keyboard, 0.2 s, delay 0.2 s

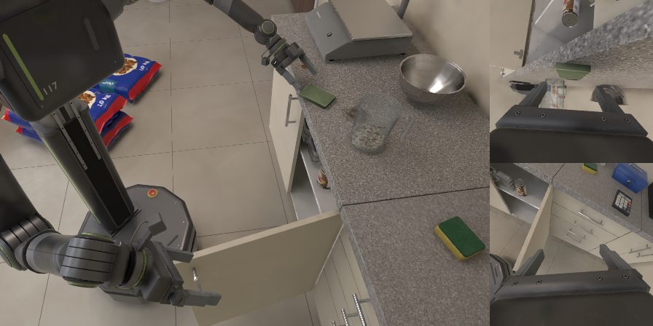R -86 640 234, 69 71 14, 51 -35 -78, 110. L 209 752 959, 67 50 -55, 63 1 77, 95. Camera 1175, 0 79 62, 100 0 0

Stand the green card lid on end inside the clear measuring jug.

L> d5 f16 s4 x3
